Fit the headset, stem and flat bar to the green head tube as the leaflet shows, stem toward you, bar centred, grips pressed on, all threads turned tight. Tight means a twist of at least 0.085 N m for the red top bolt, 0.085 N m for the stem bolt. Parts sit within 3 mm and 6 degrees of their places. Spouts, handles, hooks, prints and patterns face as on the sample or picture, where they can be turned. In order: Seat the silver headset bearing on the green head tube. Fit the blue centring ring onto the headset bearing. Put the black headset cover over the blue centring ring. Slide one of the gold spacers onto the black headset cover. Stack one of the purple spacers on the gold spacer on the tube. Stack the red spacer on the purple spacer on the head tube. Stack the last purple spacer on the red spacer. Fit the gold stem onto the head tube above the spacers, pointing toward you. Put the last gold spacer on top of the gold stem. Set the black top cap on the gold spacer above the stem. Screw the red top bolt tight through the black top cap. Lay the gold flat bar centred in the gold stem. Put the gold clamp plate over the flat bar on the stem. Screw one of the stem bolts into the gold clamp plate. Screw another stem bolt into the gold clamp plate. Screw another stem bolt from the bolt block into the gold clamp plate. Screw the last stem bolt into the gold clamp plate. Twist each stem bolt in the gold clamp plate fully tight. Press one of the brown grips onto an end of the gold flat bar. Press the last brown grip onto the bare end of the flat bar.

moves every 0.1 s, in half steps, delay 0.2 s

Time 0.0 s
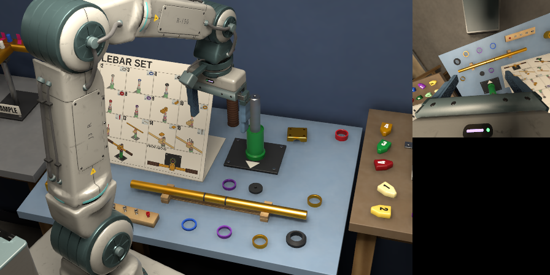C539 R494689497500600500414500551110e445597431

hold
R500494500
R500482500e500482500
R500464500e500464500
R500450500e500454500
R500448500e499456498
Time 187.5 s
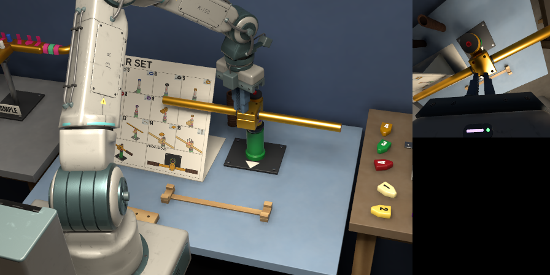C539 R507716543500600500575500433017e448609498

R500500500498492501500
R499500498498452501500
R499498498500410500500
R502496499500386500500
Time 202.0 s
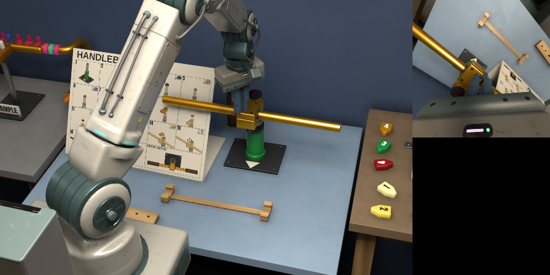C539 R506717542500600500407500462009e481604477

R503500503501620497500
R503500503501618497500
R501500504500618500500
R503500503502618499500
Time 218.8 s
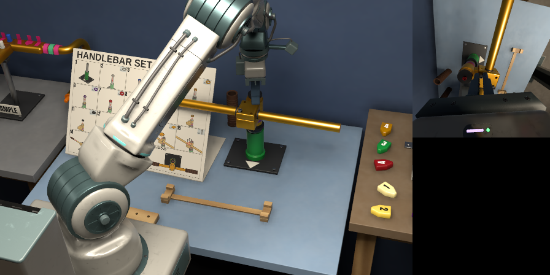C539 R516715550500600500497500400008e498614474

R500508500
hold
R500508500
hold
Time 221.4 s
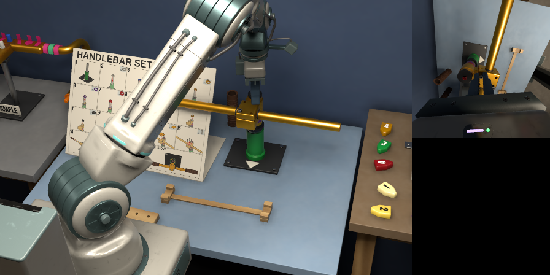C539 R515715550500600500497500400008e497614474

hold
R498502501
R499496503
R499502503
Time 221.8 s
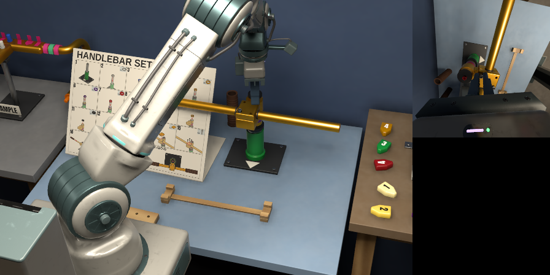C539 R515715549501600501497501400007e497614474

R499508504
R499510503
hold
hold
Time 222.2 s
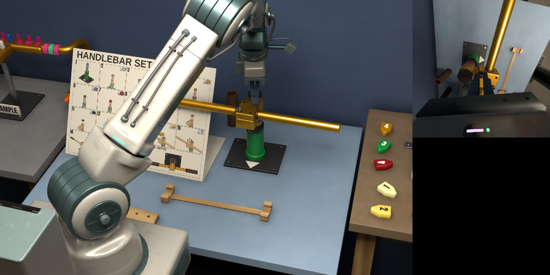C539 R515715550500600500497500400007e497614474

R497502503
R496498501
R496502501
R496508501
hold
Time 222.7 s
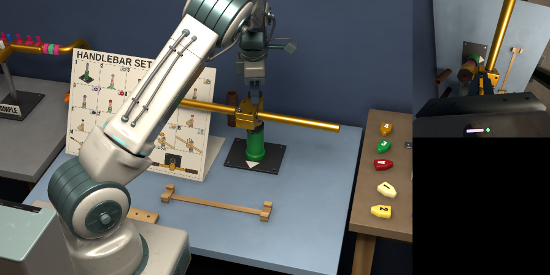C539 R515715550500600500497500400007e497614474

hold
R498502501
R500496500
R506496498
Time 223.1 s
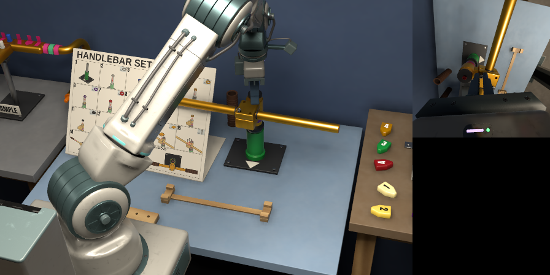C539 R515715550500600500497500400007e497614474

R509498497
R509504497
R508508497
R504508499
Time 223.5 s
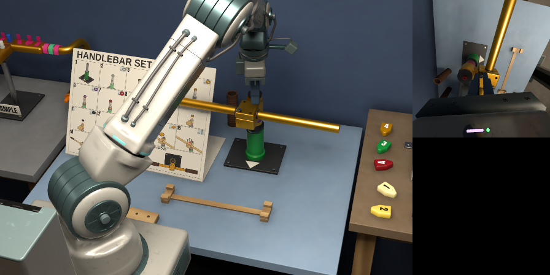C539 R516715550499600500497500400007e498614474

R504508499
hold
hold
R503502497
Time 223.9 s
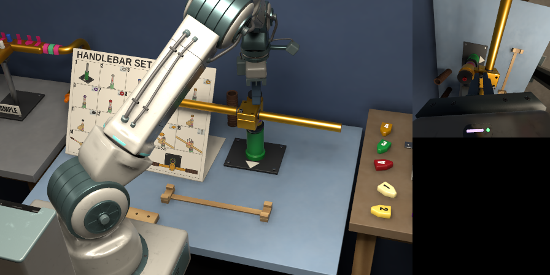C539 R516715549500600501497501400007e498614474

R501496497
R496496495
R494498494e501498496
R494504494
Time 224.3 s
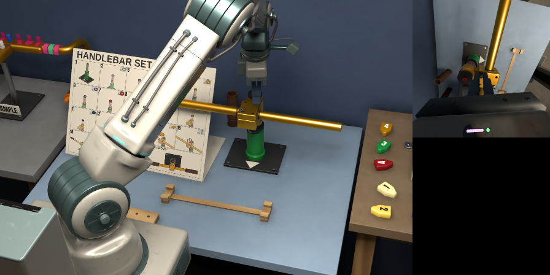C539 R516715549500600500497500400008e498614474

R496508495
hold
R498508494
hold
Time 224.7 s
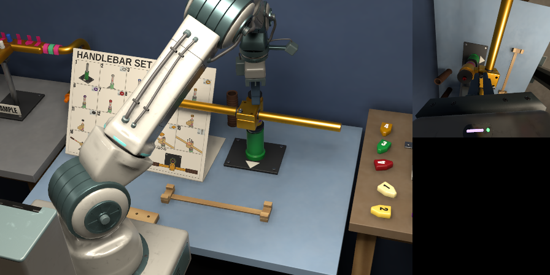C539 R516715549501600501497501400007e498614473

hold
R498500494
R499496496
R501494502
R502498506
R502502506
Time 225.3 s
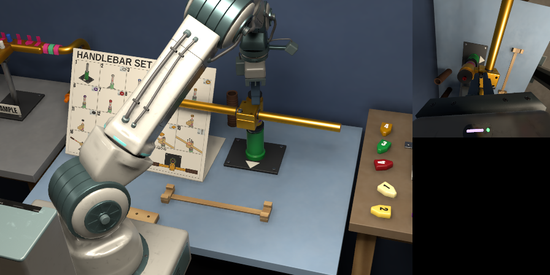C539 R516715549500600501497501400007e498614473

R502508506
R499510504
hold
hold
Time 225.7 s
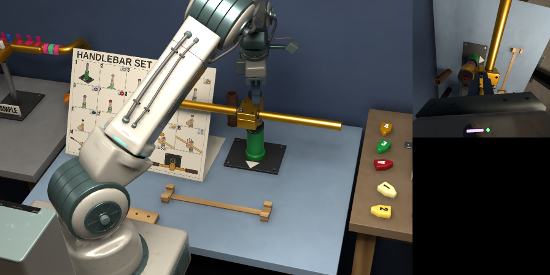C539 R516715550500600500497500400007e498615474

R501508504500548500500
R501508504502596499500
R501508504502620499500
R499508503502624499500
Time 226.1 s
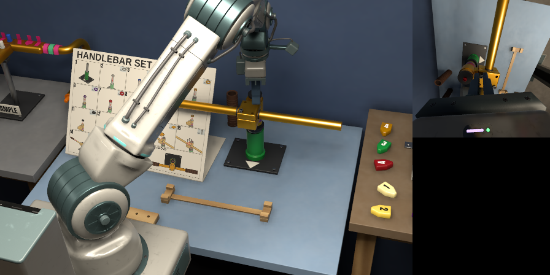C539 R516715550500600500486500401008e497614475

R499506503500624500500
R499506503500624500500
R499506503500624500500
R499506503502624499500
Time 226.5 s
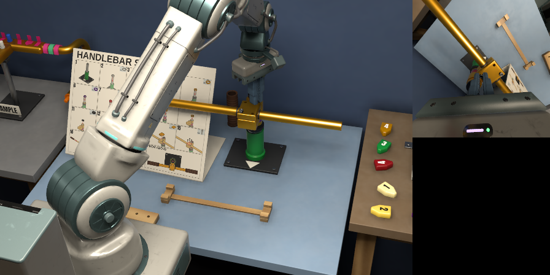C539 R516715550500600500410500456007e488611480

R499504503502622499500
R498504501502622499500e472496518
R498504501500624500500
R498504501500624500500
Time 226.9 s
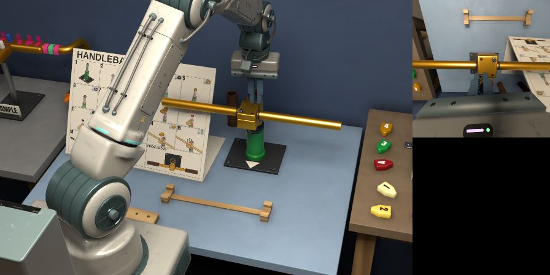C539 R516715550500600500408500540007e482609483

R500504500500624500500
R500504500502624499500
R500504500500624500500
R500502500500624500500
